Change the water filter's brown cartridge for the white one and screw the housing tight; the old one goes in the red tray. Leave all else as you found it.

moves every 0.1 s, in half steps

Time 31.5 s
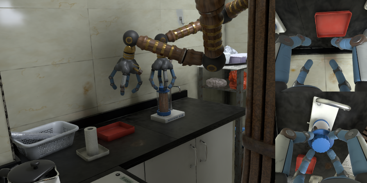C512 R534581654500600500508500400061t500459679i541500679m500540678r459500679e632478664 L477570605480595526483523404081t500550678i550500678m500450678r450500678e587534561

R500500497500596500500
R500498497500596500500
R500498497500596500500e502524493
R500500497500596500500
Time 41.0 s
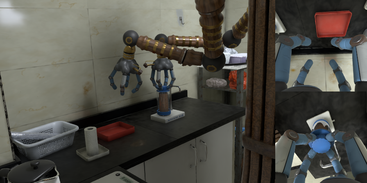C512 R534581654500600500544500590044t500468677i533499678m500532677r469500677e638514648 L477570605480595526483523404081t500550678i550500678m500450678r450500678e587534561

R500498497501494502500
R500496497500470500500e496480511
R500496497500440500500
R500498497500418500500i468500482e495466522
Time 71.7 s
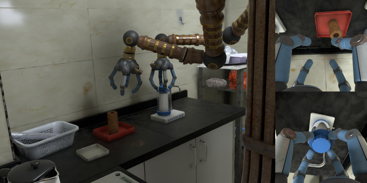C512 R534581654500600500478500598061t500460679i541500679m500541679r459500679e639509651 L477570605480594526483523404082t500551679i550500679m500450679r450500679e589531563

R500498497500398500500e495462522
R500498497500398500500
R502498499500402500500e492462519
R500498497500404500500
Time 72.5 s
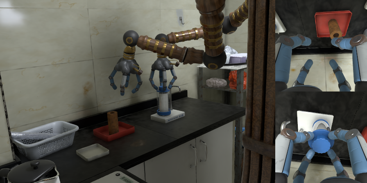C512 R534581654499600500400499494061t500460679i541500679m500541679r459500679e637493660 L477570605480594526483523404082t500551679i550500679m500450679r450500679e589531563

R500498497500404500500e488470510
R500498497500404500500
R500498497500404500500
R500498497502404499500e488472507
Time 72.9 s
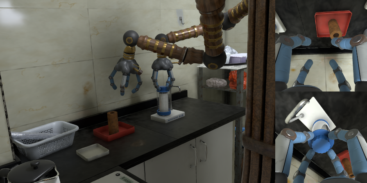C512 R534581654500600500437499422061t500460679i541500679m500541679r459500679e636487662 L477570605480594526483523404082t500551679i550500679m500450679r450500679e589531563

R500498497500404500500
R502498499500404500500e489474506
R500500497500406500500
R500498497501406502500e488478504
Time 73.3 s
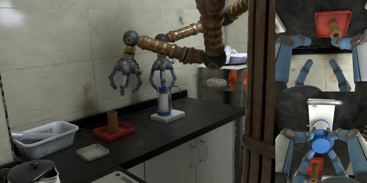C512 R534581654500600500506500400061t500460679i541500679m500541679r459500679e634481663 L477570605480594526483523404082t500551679i550500679m500450679r450500679e589531563

R499498496501404502500
R500498497501410502500t500505500i496500500m500495500r505500500
R500498497500424500500i490500500m500494500r510500500e488484502
R502498499502446499500t500505500i496500500m500494500r505500500
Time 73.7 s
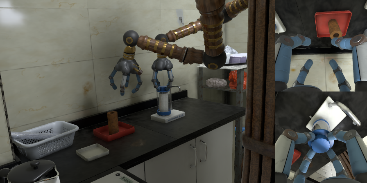C512 R534581654500600500559500420054t500463679i537500679m500537679r463500679e633477664 L477570605480594526483523404082t500551679i550500679m500450679r450500679e589531563

R499498498500474500500t500505500i495500500m500494500r506500500
R500500497t500501499i498500499m500497499r503500499
Rt500507497i489500496m500490495r512500495
Rt500513494i480500491m500481490r520500490
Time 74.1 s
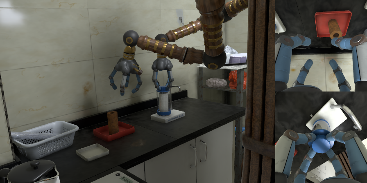C512 R534581654500600500568500427046t500467678i533500678m500532678r467499679e632476664 L477570605480594526483523404082t500551679i550500679m500450679r450500679e589531563

Rt500515493i477500489m500478489r523501488
hold
R503496497
Rt500514493
Rr523500489
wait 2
R502496499500530500500
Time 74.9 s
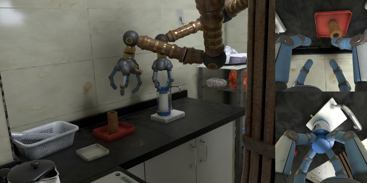C512 R534581654500600500566500425044t500467678i532499678m500532678r468499678e633476665 L477570605480594526483523404082t500551679i550500679m500450679r450500679e589531563

R502496499500562500500
R502496499500582500500e499516496
R502496499500590500500
R503496497500594500500
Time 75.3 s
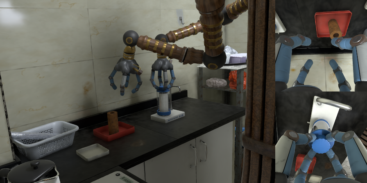C512 R534581654499600500509500400044t500468678i532500678m500532678r468500678e634480664 L477570605480594526483523404082t500551679i550500679m500450679r450500679e589531563

R503496497500596500500i477500488r523500488e502522493
R503496497499596498500
R502496499500596500500
R503496497500594500500e504526492
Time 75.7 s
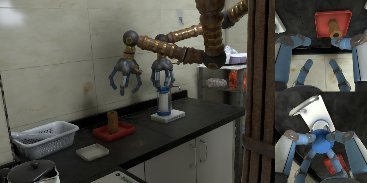C512 R534581654499600500440500420044t500468678i532500678m500532678r468500678e635486662 L477570605480594526483523404082t500551679i550500679m500450679r450500679e589531563

R503496497500594500500
R503496497500596500500e502526490
R503496497500598500500
R503496497499598498500t500514493m500478489r524499488e501528489
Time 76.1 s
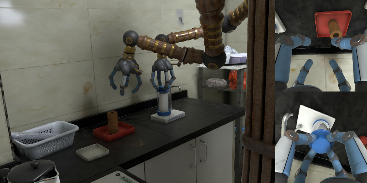C512 R534582654499600500404499471044t500468678i532500678m500532678r468500678e637492660 L477570605480594526483523404082t500551679i550500679m500450679r450500679e589531563

R503496497499598498500
R503496497500598500500
R503496497500600500500e503530485
R503496497500600500500
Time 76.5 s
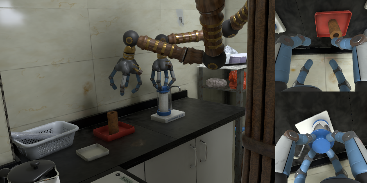C512 R534582654499600500415499553044t500468678i532500678m501532678r469500678e638499657 L477570605480594526483523404082t500551679i550500679m500450679r450500679e589531563

R503496497500600500500
R503496497500600500500e498534481
R503496497500598500500i475500487m498477489r523498488
R502496496500598500500e495532478
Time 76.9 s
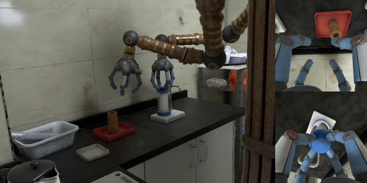C512 R534582654499600500474500597044t500468678i532499678m501532678r469500678e639507653 L477570605480594526483523404082t500551679i550500679m500450679r450500679e589532563

R502496496500600500500
R503496497500602500500e494536474
R503496497500602500500t500513494i477501489m498480490r521498490
R500496497500594500500t500506497i489501495m499491496r510499496e491532474
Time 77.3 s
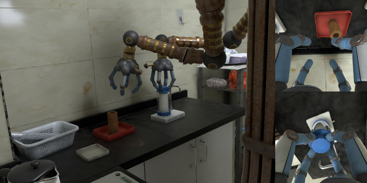C512 R534582654499600500549500587044t500467678i532499678m501531678r469499678e639515647 L477570605480594526483523404082t500551679i550500679m500450679r450500679e589531563

R502496496500580500500t500501500i500501500m500501500r500501500
R502496496500552500500t500499500i501500500m500501500r499501500
Rt500499500i501500500m500502500r498500500
Rt500498499i501501499m499502499r498500499
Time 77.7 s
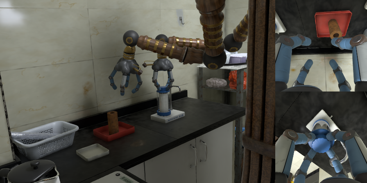C512 R534582654499600500573501568049t500465678i535498679m502534678r466500678e638519643 L477570605480594526483523404082t500551679i550500679m500450679r450500679e589531563

Rt500497499i503501499m499504499r497500499
Rt500495500i505501500m499506500r494500500
Rm499505501
R499496498r496500501
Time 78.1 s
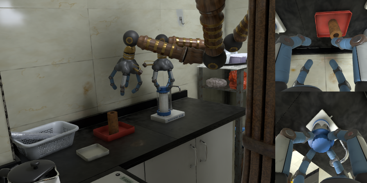C512 R534582654499600500573500568059t500460678i540499678m500539678r461500678e638519643 L477570605480594526483523404082t500551679i550500679m500450679r450500679e589531563

R499494498500494500500t500499501m500502501r498500501
R500494497500464500500e498480517
R500498497500426500500
R500498500501406502500e501460530
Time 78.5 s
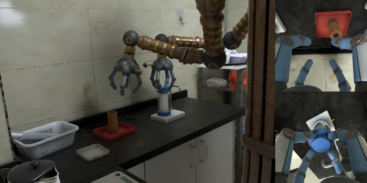C512 R534581654500600500542500591061t500459679i540499678m500540679r460500679e638516646 L477570605480594526483523404082t500551679i550500679m500450679r450500679e589531563

R500498497500400500500
R500498497500398500500e497460528
R499500496500398500500
R500498497500400500500e496460524
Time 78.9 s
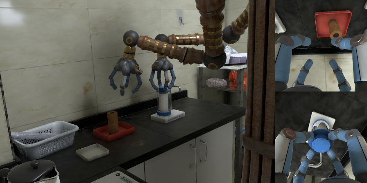C512 R534581654499600500466500594061t500460679i540499678m500540679r460500679e639507652 L477570605480594526483523404082t500551679i550500679m500450679r450500679e589532563

R500498497500400500500
R502496499500400500500
R500498497500402500500e491464518
R500498497500404500500
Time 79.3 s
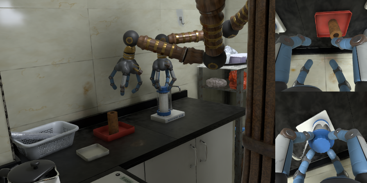C512 R534581654499600500415499553061t500460679i540499678m500540679r460500679e638499657 L477570605480594526483523404082t500551679i550500679m500450679r450500679e589531563

R500498500500404500500e489466514
R500498497500404500500
R500498497500406500500e489468512
R500498497500404500500
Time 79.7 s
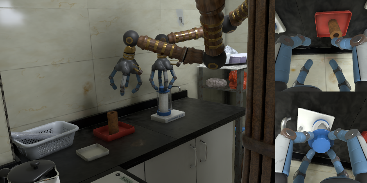C512 R534581654499600500403499474061t500460679i540499678m500540679r460500679e637492660 L477570605480594526483523404082t500551679i550500679m500450679r450500679e589531563

R500498497500404500500
R500498497500404500500e486472509
R500498497502404499500
R500498497500404500500
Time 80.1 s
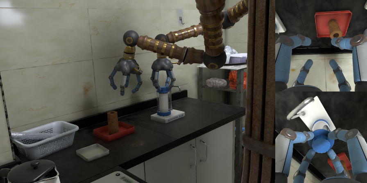C512 R534581654500600500439500421061t500460679i540499678m500540679r460500679e635486662 L477570605480594526483523404082t500551679i550500679m500450679r450500679e589531563

R500498497500404500500e489476506
R500498497501404502500
R500498497501404502500e488478504
R500498497500406500500
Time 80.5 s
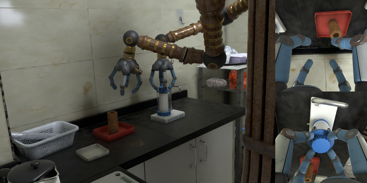C512 R534581654500600500517500401061t500460679i540499678m500540679r460500679e634480664 L477570605480594526483523404082t500551679i550500679m500450679r450500679e589531563

R500498497500406500500t500502500i499501500m500498500r502500500
R500498497500418500500t500505500i493501500m500495500r505500500e488484502
R500498497500436500500t500505500i491500500r505500500
R500498497501464502500t500505500i496500500m500495500r505500500
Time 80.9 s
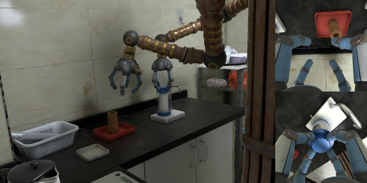C512 R534581654500600500567500426052t500464679i534500679m500536679r464500679e632477664 L477570605480594526483523404082t500551679i550500679m500450679r450500679e589531563

Rt500505500i496500500m500495500r505500500
R502498499i501500500m500495500r505500500
Rt500506497i489500496m500491496r510500496
R500500497500504500500t500513493i479499490m500482491r520500490
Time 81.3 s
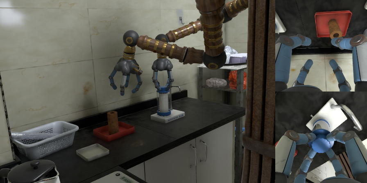C512 R534581654499600500568501427047t500466679i533501679m500533679r467500679e633476664 L477570605480594526483523404082t500551679i550500679m500450679r450500679e589531563

R500500497500526500500t500514493i478499490m500481490r520500489
R502498499500556500500t500512494i481500491m499483492r518499491e495510497
R502498499500578500500t500513494i480500491m499483492r519499491
R500498497500590500500m499482491r519499490
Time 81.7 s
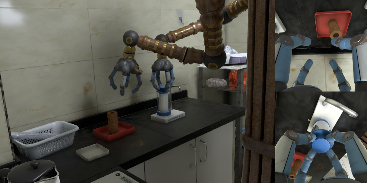C512 R534582654499600500537500407045t500468678i532500678m500532678r468500678e633479664 L477570605480594526483523404082t500551679i550500679m500450679r450500679e589531563

R500498497499594498500i480500490r520499490e502522493
R502498499499594498500
R502498499500594500500e502522493
R500498497500596500500
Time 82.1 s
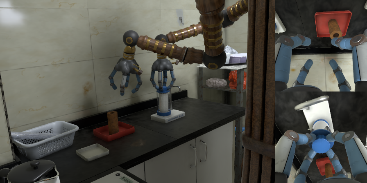C512 R534582654500600500458500409045t500468678i532501678m500532678r468500678e634483663 L477570605480594526483523404082t500551679i550500679m500450679r450500679e589531563

R502498499500596500500
R502498499500594500500e504524492
R502498499500594500500t500513494i479499490m500481491r521499490
R502498499500596500500
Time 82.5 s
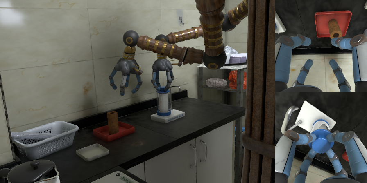C512 R534582654500600500408500460044t500468678i532501678m500532678r468501678e636489661 L477570605480594526483523404082t500551679i550500679m500450679r450500679e589531563

R502496499500598500500e501528489
R502498499500600500500
R502498499500600500500e501530486
R502498499500598500500
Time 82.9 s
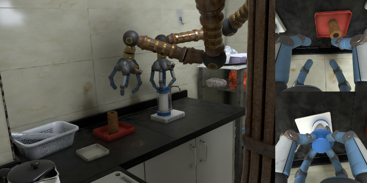C512 R534582654500600500406500534044t500468678i532500678m501532678r468501678e637496658 L477570605480594526483523404082t500551679i550500679m500450679r450500679e589531563

R503498497500598500500e500532484
R500498497500600500500
R500498497500600500500e502534480
R502498496500598500500
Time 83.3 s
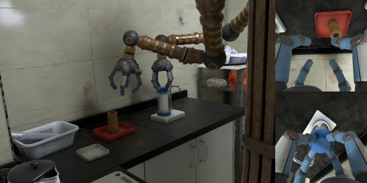C512 R534582654499600499455500590044t500468678i532500678m501532678r468501678e638504654 L477570605480594526483523404082t500551679i550500679m500450679r450500679e589531563

R502498496500598500500r520498490e498534478
R500498497500600500500
R500498497500600500500e495534475
R502498496500602500500t500513494i480500490m499482491r519498491
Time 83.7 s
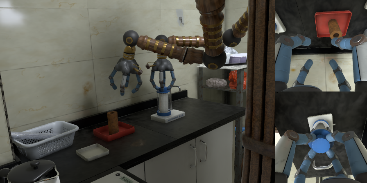C512 R534582654499600499530501595044t500467678i532500678m501532678r468500678e639512649 L477570605480594526483523404082t500551679i550500679m500450679r450500679e589531563

R502498496502594499500t500506497i490500496m499491496r509499496e493532475
R500496497502582499500t500500499i500500501m500500501r500501500
R500498497500554500500t500499500i501500500m500501500r499500500
R500498497500522500500t500499500i501500500m500502500r499500500 L500498497
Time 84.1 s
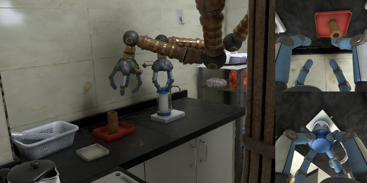C512 R534582654499600500572501570048t500466678i534500679m501533679r466501679e638519644 L477570605480594526483523404082t500551679i550500679m500450679r450500679e589532563

Rt500498500i502501499m500502499r498500500
Rt500497500i503501500m499503500r497500500
Rt500495500i506501500m499506500r494499500
Ri505500500
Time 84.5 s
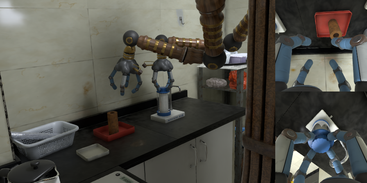C512 R534582654500600500573500568057t500461678i538500679m501538678r462500679e638519644 L477570605480594526483523404082t500551679i550500679m500450679r450500679e589532564

R502496496501498502500
R502496496501494502500
R502496496500466500500e497480515
R500496497500426500500
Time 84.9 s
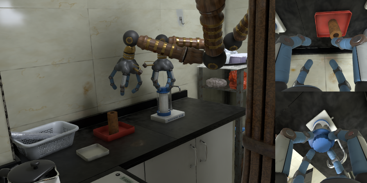C512 R534582654499600500559500581060t500460678i540500678m500540678r460500679e638518645 L477570605480594526483523404082t500551679i550500679m500450679r450500679e589531563

R500498500500404500500e498460530
R500500497500400500500
R500498497500400500500e496458527
R500498497500400500500
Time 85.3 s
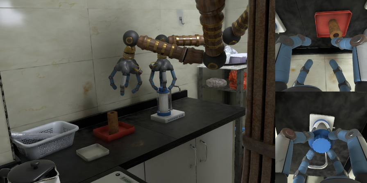C512 R534582654499600500486500599061t500460678i540500678m500540678r460500679e639509651 L477570605480594526483523404082t500551679i550500679m500450679r450500679e589531563

R500496500500400500500e493460523
R500498497500400500500
R500498497500400500500e494462521
R500498497500402500500
